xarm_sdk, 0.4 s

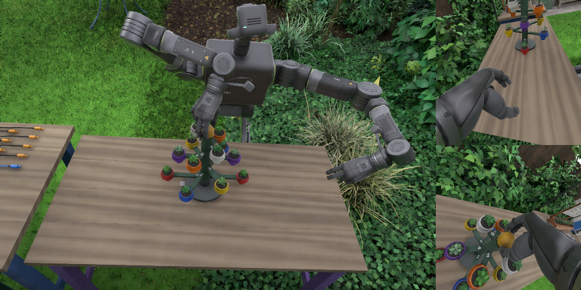R 445 -119 333, 0 1 -100, 86 -51 0, 34, tips 16 22 124, 24 71 125, 5 71 126, -10 42 56, -22 42 51. L 482 383 181, -37 -17 -91, -43 90 0, 60, tips 15 -9 124, 24 -84 125, 6 -84 125, -10 -40 66, -21 -39 59. Base. Camera 1107 -133 998, -67 5 -74, 0 100 7
right.set_servo_cartesian([445.5, -118.7, 332.6, 180.0, -0.4, 59.4])
right.set_gripper_position(297)
right.move_thumb(16.0, 22.3, 124.2)
right.move_index(23.6, 70.7, 125.4)
right.move_middle(5.4, 70.9, 125.9)
right.move_ring(-10.3, 42.4, 56.2)
right.move_little(-21.8, 41.8, 51.3)
left.set_servo_cartesian([482.0, 382.6, 181.0, 179.9, -24.1, -154.5])
left.set_gripper_position(528)
left.move_thumb(15.0, -9.3, 124.5)
left.move_index(23.7, -83.8, 125.4)
left.move_middle(6.2, -84.2, 125.3)
left.move_ring(-9.9, -40.2, 65.8)
left.move_little(-21.3, -38.7, 59.4)
base.move(0.0, 0.0, 0.0)

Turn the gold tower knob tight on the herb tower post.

right.set_servo_cartesian([444.6, -120.2, 332.7, 179.4, 0.0, 5.0])
right.set_gripper_position(168)
right.move_thumb(16.2, 46.1, 117.5)
right.move_index(21.6, 57.2, 121.6)
right.move_middle(5.5, 56.8, 120.8)
right.move_ring(-10.3, 42.8, 55.7)
right.move_little(-21.1, 40.9, 52.0)
left.set_servo_cartesian([481.5, 382.9, 181.2, 180.0, -24.1, -154.5])
left.set_gripper_position(527)
left.move_thumb(15.1, -9.3, 124.5)
left.move_index(23.7, -84.0, 125.3)
left.move_middle(6.2, -83.7, 125.3)
left.move_little(-20.9, -38.8, 59.2)
base.move(-0.1, -0.2, 0.0)
